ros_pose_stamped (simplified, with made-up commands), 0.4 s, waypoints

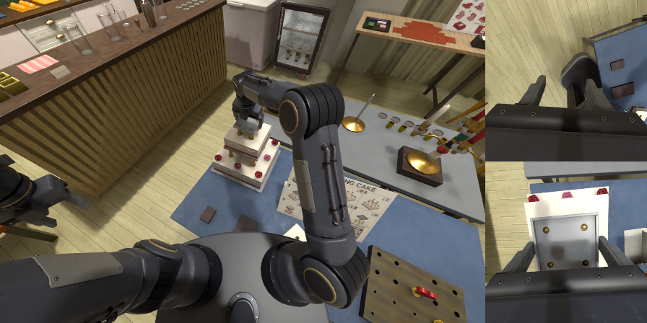R 623 -43 281, 23 -8 -97, -46 -89 -4, 103. L 197 442 378, 0 0 -100, 57 -82 0, 66. Base. Head -1 56. Camera 43 -1 828, 56 -2 -83, -3 -100 0
right_pose: {position: {x: 0.6231, y: -0.0425, z: 0.2808}, orientation: {x: 0.964, y: -0.235, z: 0.124, w: 0.011}}
right_gripper: {position: 0.1029}
left_pose: {position: {x: 0.1966, y: 0.4421, z: 0.3784}, orientation: {x: -0.954, y: -0.301, z: -0.002, w: 0.001}}
left_gripper: {position: 0.0660}
base: {forward: 0.0000, left: 0.0000, turn_left: 0.000}
head: {pan: -0.026, tilt: 0.977}

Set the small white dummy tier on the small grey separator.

right_pose: {position: {x: 0.6231, y: -0.0423, z: 0.2849}, orientation: {x: 0.964, y: -0.235, z: 0.124, w: 0.011}}
right_gripper: {position: 0.1100}
left_pose: {position: {x: 0.1965, y: 0.4422, z: 0.3784}, orientation: {x: -0.954, y: -0.301, z: -0.002, w: 0.001}}
base: {forward: -0.0001, left: 0.0000, turn_left: 0.000}
